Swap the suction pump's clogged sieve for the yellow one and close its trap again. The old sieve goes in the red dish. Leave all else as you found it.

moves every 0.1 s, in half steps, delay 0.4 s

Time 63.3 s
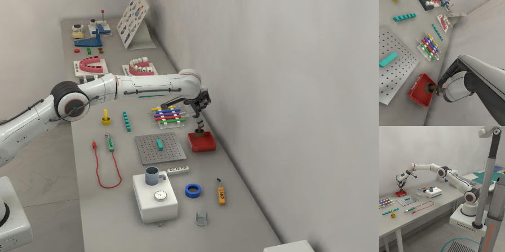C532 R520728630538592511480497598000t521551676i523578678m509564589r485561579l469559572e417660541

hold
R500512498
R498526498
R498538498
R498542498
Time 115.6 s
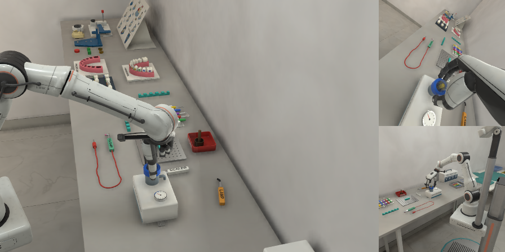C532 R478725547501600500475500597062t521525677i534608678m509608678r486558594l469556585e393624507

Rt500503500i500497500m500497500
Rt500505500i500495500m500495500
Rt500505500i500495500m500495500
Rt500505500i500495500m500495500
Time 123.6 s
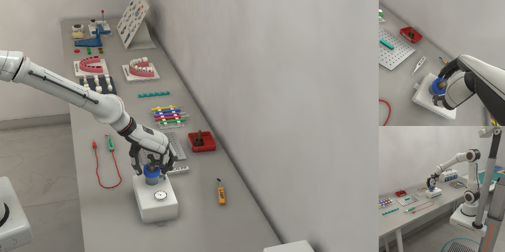C532 R478726547499600499595501531062t521525677i534608678m509608678r486557594l470556584e360612506

R498498500502462500500
R500498500502456500500
R500498498502450500500
R500498498500444500500
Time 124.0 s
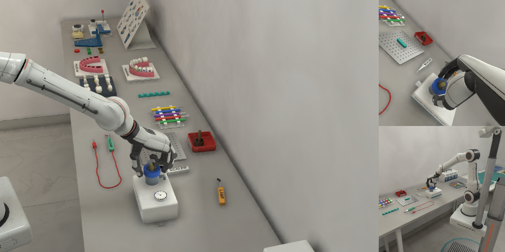C532 R478726547500600499585501552062t521525677i534608678m509608678r486557594l470556585e363612506

R500500498500432502500
R500500498500420502500
R500500498500412502500
R498500498500410504500
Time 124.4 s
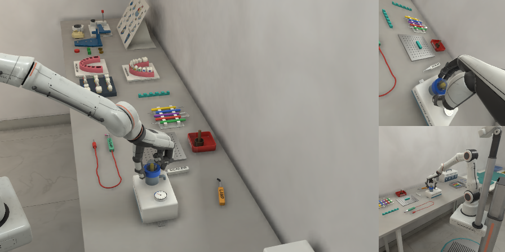C532 R478726547501600499560500580062t521525677i534608678m509608678r486557594l470556585e370613505

R498500496500420504500
R498500496500438504500
R498500498498468504500
hold
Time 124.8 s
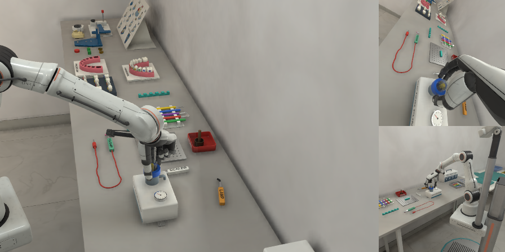C532 R478725547502600500499500600062t521525677i534608678m509608678r486557594l470556585e387620506

R498500498498498502500
hold
R498500498
hold
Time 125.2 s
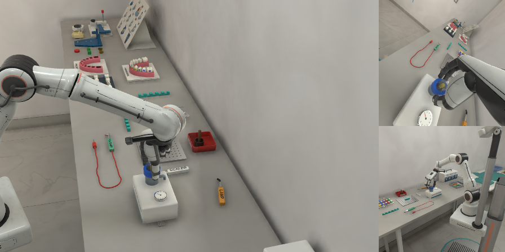C532 R478726547500600500470500596062t521525677i534608678m509608678r486557594l470556585e395625507

hold
R496498498
hold
R496498498
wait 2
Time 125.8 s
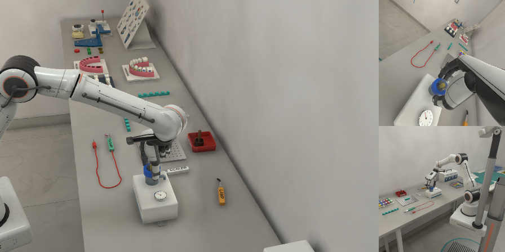C532 R478726547500600500470500595062t521525677i534608678m509608678r486557594l470556585e396625507

Rm500499500
Rt500505500i500495500m500495500
R498498498500502500500
Rt500505500i500495500m500495500
R498498500500504500500t500499500i500495500m500495500
R498498500500512500500i500495500m500499500
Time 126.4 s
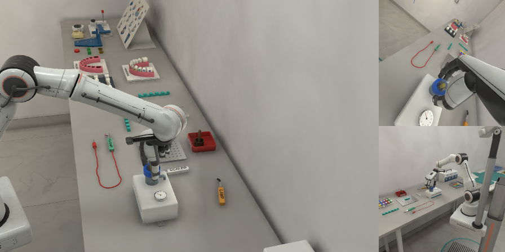C532 R478726547500600500470500595060t521526677i534607678m509607678r486557594l470556585e396625507

R498498498500524498500t501507499i500497500m500497499r500500499
R498498498500554498500t502523496i499492498m500491497r500500496l500500497
R498498498500586498500t503536491i498485496m500483494
R498498498502596498500t504538489i497482495m500481493r500500496l501501496
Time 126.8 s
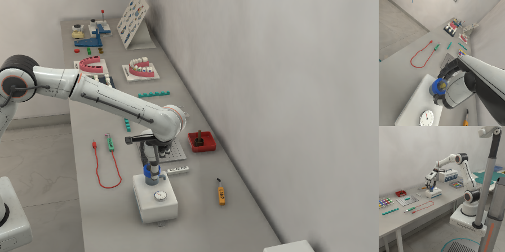C532 R477726547499600500475500597053t521527677i534601678m509602678r486557594l470556585e394624507

R498498498502592498500t504538489i497480495m499480493r500500496l501501496
R498498498500580498500r500500496
R498498498500570496500r500500496l500501497
R498498498498560496500r500501496l500501497
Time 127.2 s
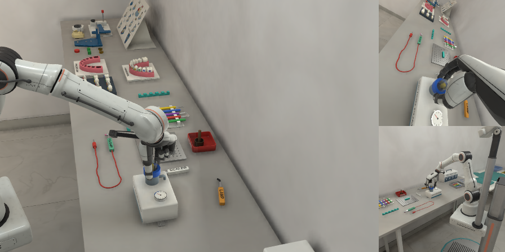C532 R478726547499600500529501596049t521531676i534601678m509602678r486557590l470556581e380617505

R498498498498550498500
R498498496498542498500t503537489i497479495r499501496l500501497
R498500496498538498500
R498500496498534498500t502537489r499501497l500501497
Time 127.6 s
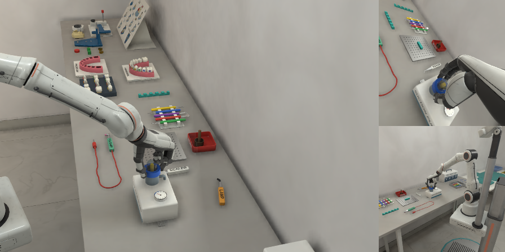C532 R478726547499600500575501566048t521532676i534601678m508602678r486557585l470558577e366613506

R498498496498530498500
R498500496498528498500r500502498
R498500496500526500500
R498500496500526500500
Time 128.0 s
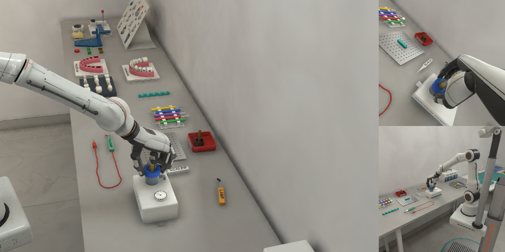C532 R478726547499600500591501541048t522532676i534601678m508602678r486558581l469559574e361612506

R497500494498530500500t501537489r500502499
R498500496498534500500
R497500494498536500500
R497500494498544500500
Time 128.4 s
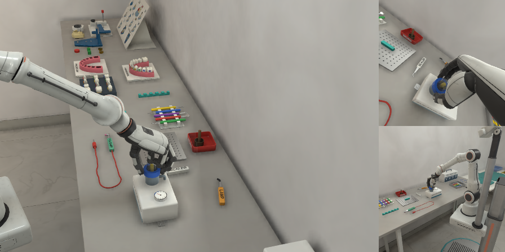C532 R478726547500600501598500522048t522532676i534601678m508602678r486560580l469559573e360611506

R497500494498552500500
R497498494498564500500
R497498494498582500500
R497498494496594502500
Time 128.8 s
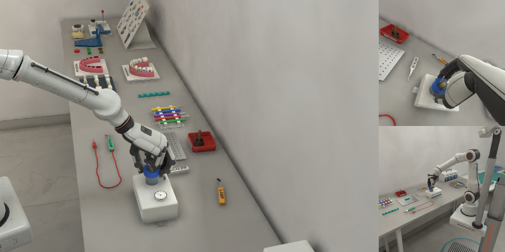C532 R478726547500600501600500493048t521532676i534601678m508602678r486561579l469559572e360612508

R497498494496600502500
R497498494498600502500
R497498494498604502500
R495498494498606502500
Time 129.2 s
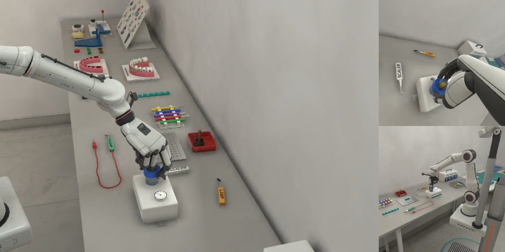C532 R478726547500600501579501439048t522532676i534601678m508601678r486561579l469559572e368614515

R495498494498606504500
R495498494500604504500
R496498496500606502500t500539488i498481495m500482494
R496498496500606502500
